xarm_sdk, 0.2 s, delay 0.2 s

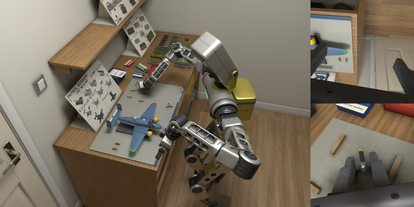R 458 -511 27, 23 -73 -64, -95 -30 0, 25. L 359 281 271, 29 -17 -94, 50 86 0, 110. Base. Camera 400 1031 1228, -1 -74 -67, -100 4 -3
right.set_servo_cartesian([458.0, -511.1, 27.4, 179.9, -50.3, -72.7])
right.set_gripper_position(196)
left.set_servo_cartesian([358.7, 281.3, 271.2, -180.0, 19.8, 149.8])
left.set_gripper_position(850)
base.move(0.0, 0.0, 0.0)

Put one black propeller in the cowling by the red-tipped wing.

right.set_servo_cartesian([458.0, -511.0, 27.5, 180.0, -50.2, -72.8])
right.set_gripper_position(2)
left.set_servo_cartesian([358.8, 281.3, 271.1, -180.0, 19.8, 149.8])
